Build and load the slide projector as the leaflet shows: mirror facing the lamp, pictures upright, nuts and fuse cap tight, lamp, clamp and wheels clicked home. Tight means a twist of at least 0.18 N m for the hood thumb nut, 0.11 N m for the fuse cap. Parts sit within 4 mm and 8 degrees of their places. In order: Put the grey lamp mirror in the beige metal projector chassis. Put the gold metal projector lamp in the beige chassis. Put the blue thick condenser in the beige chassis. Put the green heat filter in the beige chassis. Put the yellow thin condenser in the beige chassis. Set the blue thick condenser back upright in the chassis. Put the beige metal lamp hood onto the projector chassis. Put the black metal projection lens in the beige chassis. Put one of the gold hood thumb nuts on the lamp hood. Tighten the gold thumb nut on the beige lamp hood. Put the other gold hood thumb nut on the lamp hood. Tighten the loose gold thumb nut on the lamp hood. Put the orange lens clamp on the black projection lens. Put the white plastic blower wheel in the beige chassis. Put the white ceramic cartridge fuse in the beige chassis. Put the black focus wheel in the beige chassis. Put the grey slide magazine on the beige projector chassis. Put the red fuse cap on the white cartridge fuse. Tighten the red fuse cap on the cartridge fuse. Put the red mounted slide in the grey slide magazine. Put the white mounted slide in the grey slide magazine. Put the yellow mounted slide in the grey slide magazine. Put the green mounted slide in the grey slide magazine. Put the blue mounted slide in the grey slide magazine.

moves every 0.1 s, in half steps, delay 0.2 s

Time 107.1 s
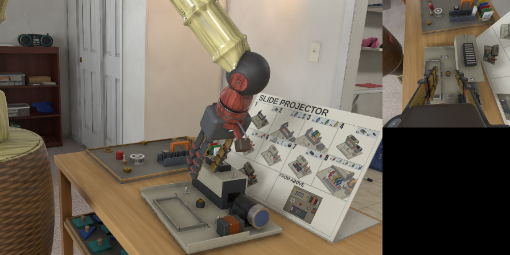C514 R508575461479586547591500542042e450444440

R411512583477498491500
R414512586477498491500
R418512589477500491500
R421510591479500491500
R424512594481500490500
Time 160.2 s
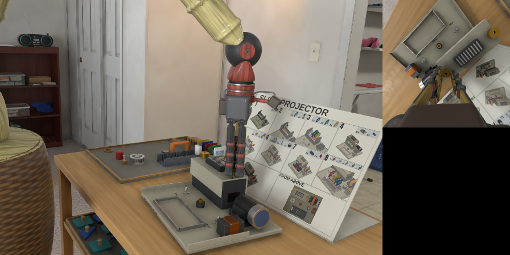C514 R530576465501600500526500597022e447440459

R496498499498550500500
R494498499498598500500
R494498499498614500500
R494498499500616500500
R494498499500616500500
R494498501500616500500
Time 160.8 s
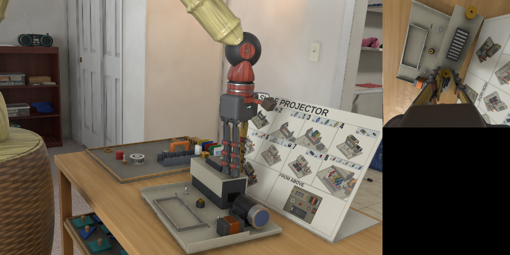C514 R530576465501600499574500567022e447440460

R492498502500616500500
R494498501500616500500
R494498501502616500500
R494498501502618500500
R495498503500618500500
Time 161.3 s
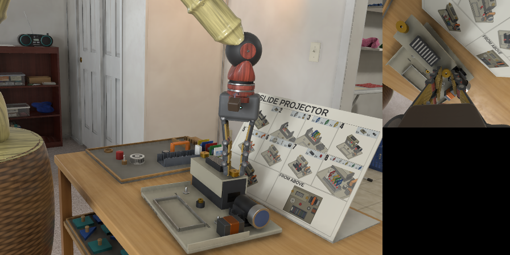C514 R529576465500600498593500464022e448440460

R495498503500616500500
R495498503500616500500
R497498503500616500500
R496498501500616498500
R496498501500616498500
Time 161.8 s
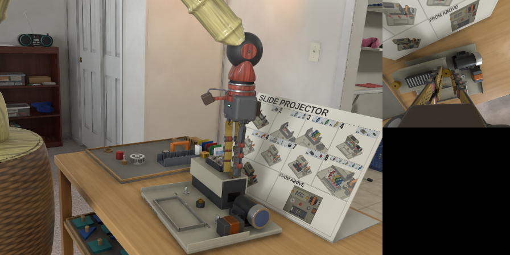C514 R529576465499600499499499400022e448441460

R498498500500616498500
R498498500502616500500
R498498500501616498500
R498498500500618498500
R498498499500618498500
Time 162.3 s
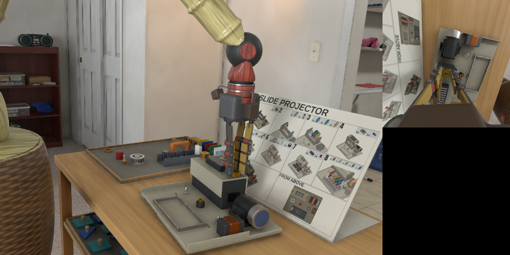C514 R529576465499600500411500455022e448441459

R498498499500616498500
R498498499500616498500
R498498499500616498500
R497498497500616498500
R497498497500608498500
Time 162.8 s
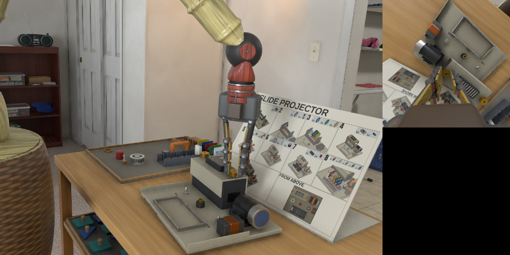C514 R529576465500600500420500559022e448440459

R495498497500568498500
hold
R496498499
hold
hold
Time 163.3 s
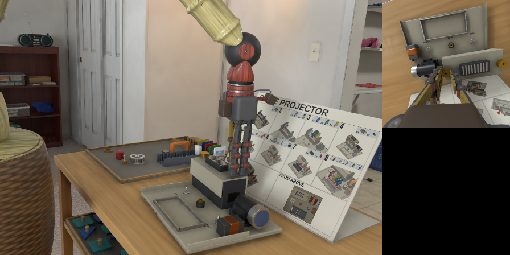C514 R530576465501600500470500595022e447440459

R496496501500500500500
hold
hold
hold
R496496501500500500500
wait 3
R496496501500500500510
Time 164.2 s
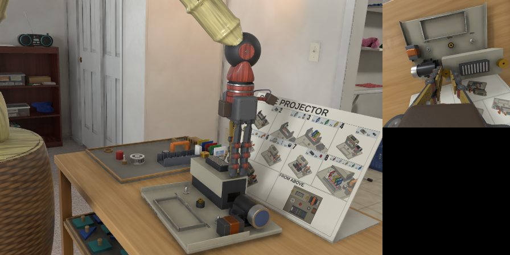C514 R530576465502600500471501596022e447440459

R496496501500500500508
R496496501500498500500
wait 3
R500494500500492500500
R500496498498452500500
R498498499498412500500
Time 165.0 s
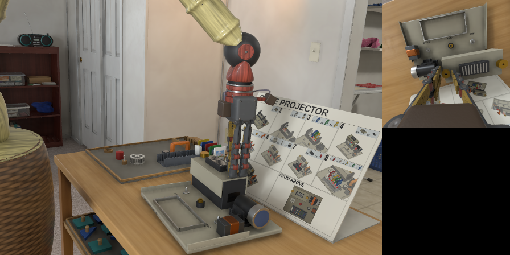C514 R529576465501600500470500595030e447440459

R496498501500394500500
R496496501500390500500
R496496501500390500500
R496496501500390502500
R496496501500392502500
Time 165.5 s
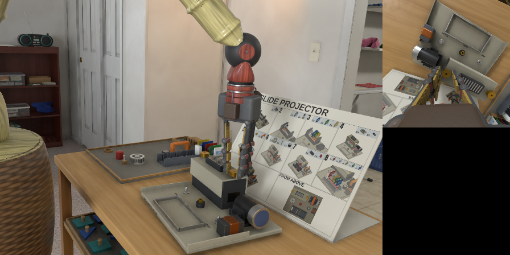C514 R529576465501600500408501540030e447440459

R496496501500392500500
R494498499500390500500
R494496499500390500500
R496496499500390500500
R496496501498390500500
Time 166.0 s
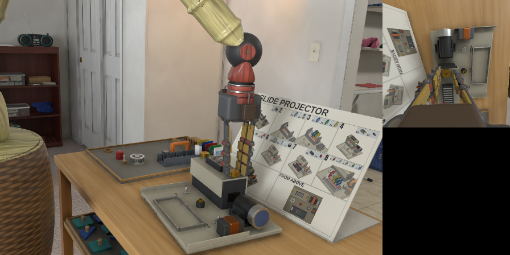C514 R529576465500600500413500450030e448441459

R496498501498392500500
R498498500500392502500
R498496499500390502500
R498496499500390500500
R496496499500390500500
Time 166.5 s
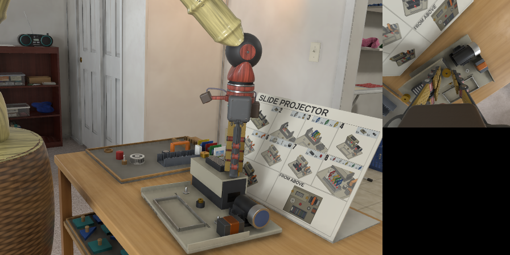C514 R529576465499600500498500400030e448441460

R496496499500390500500
R498496500500392500500
R498496500500392500500
R498496499500390500500
R498496499500390500500
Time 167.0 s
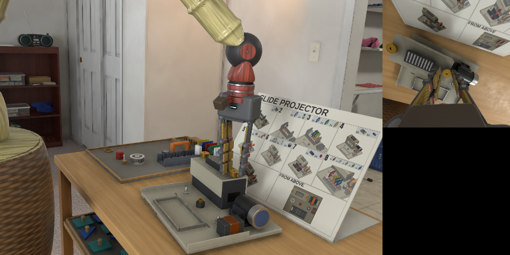C514 R529576465499600499590500457030e448441460

R498496499500392500500
R498496500500392500500
R498496500500390500500
R498496500500390498500
R500496500500390498500
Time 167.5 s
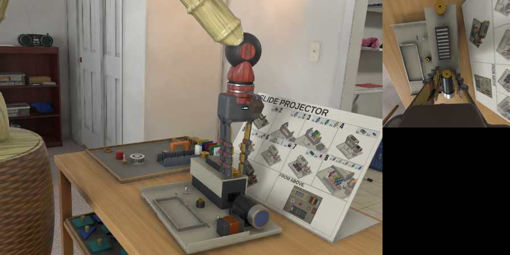C514 R529576465500600499589501546030e448440460

R498496500500398500469
R498496500500438500500
R498496500500478500500
hold
hold
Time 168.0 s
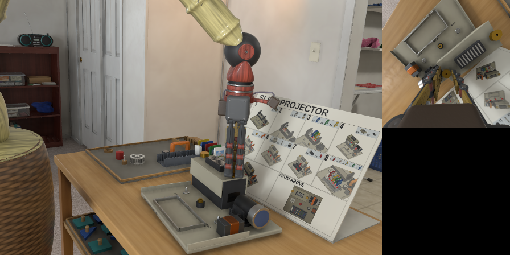C514 R529576465501600499518500598030e447440459

hold
hold
hold
hold
hold
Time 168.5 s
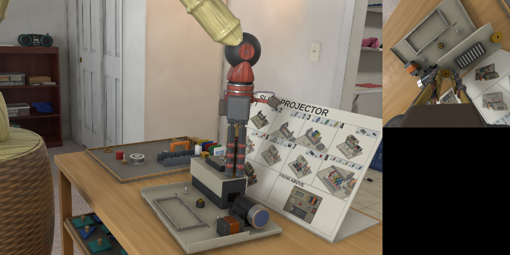C514 R529576465501600499518500598023e447440459

R498496499500508500500
R496496499500546500500
R495496497500588500500
R495496497500606500500
R493496497500610500500
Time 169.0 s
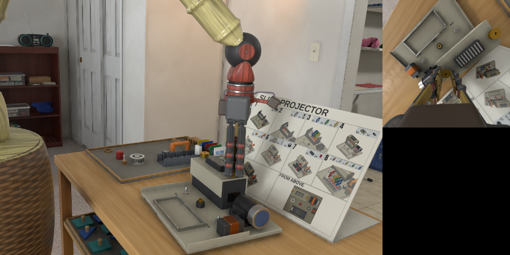C514 R529576465501600499540500592023e447440459

R494496499500612500500
R494496499500612500500
R494496499500610500500
R492496500500610500500
R492496500500612500500
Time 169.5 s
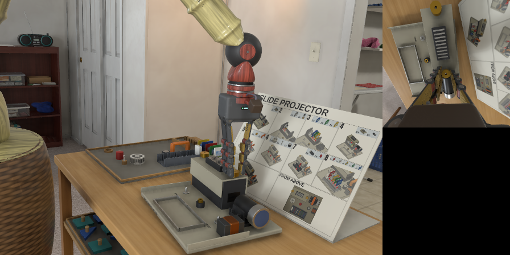C514 R529576465500600499599500513022e448440460

R492496502500612500500
R492496502500610500500
R492496502500610500500
R492496502500612500500
R493496504500612500500
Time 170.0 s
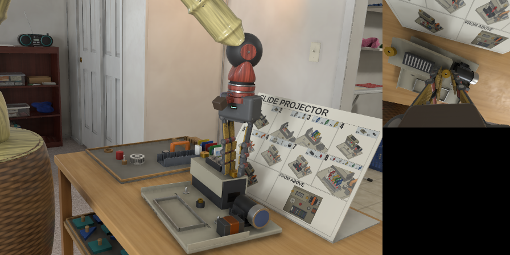C514 R529576465500600499562499422022e448441460

R495496503500612500500
R495496503500612500500
R495496503500610500500
R497496503500610500500
R497496503502612500500
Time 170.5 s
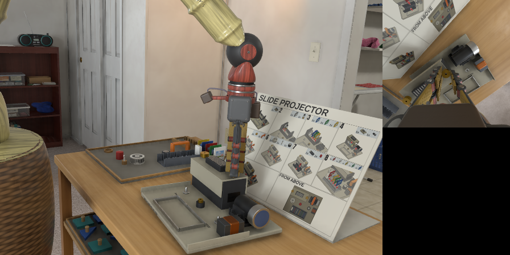C514 R529576465499600500464499407022e448441459

R497496503501612498500
R499496502500610498500
R499496502500610498500
R498496500501612498500
R498496500501612498500
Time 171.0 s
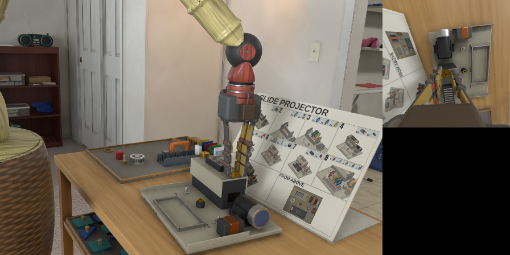C514 R529576465500600500401500483022e448441460

R500496500501610498500
R500496500500608498500
R500496498500610498500
R500496498500602498500
R498496499500564498500
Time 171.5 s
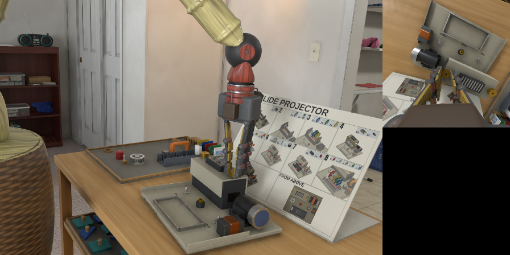C514 R529576465500600500436500577022e448441459

hold
hold
hold
R498496499500500498510
R498496499500500498508
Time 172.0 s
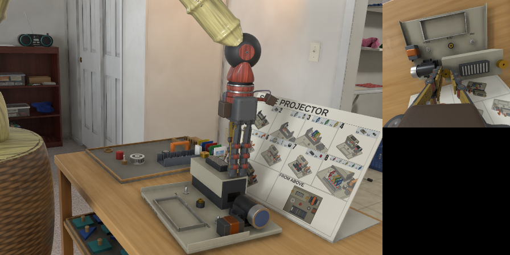C514 R529576465501600500470500595022e447440459

hold
R498496499498498500500
hold
hold
R496496501500496500500
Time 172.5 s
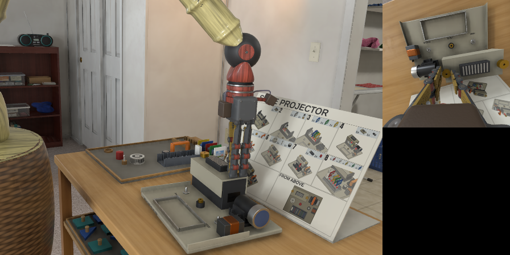C514 R529576465501600499470501595031e448440459

R496496501500462500500
R498496500500420500500
R498496500500396500500
R496496501500390500500
R496496501500390500500
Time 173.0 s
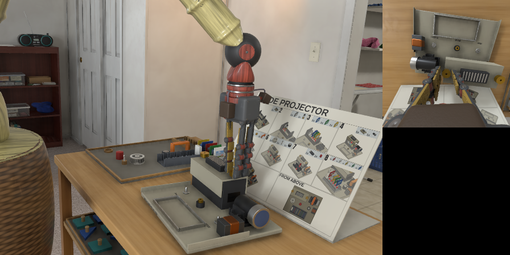C514 R530576465501600500428501569031e448440459

R496496501500392500500
R496496501500392500500
R496498501499390502500
R496498501499390502500
R496496501500390500500
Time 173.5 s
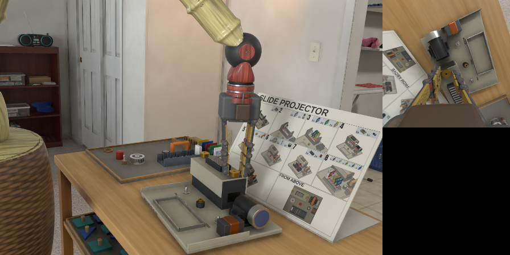C514 R529576465500600500404500473031e448441459

R494496499500390500500
R494496499500392502500
R496498499500392502500
R498498499500390500500
R498496499500390500500
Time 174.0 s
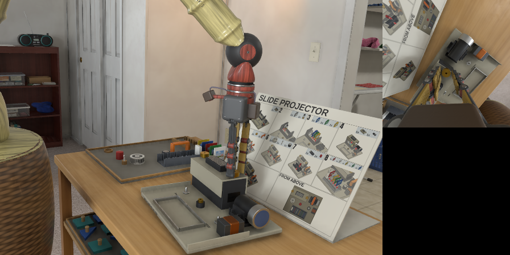C514 R529576465499600500464500407031e448441460

R496494501500390500500
R496496501500392500500
R496498499500392500500
R498496499500390500500
R498496499500390500500
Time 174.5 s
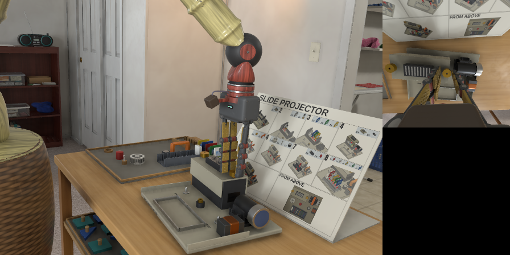C514 R529576465499600499570500428031e448441460

R498496500500390500500
R498496500500390500500
R500496500500392500500
R500496498500392500500
R498496499500390498500
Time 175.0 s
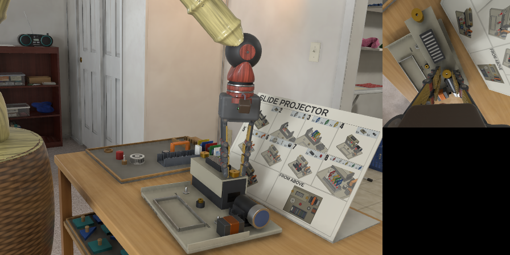C514 R529576465500600499597500524031e448441460

R498496500500390498500
R498496500500390500500
R498496500498394500469
R498496500500428500500
R498496500500472500500
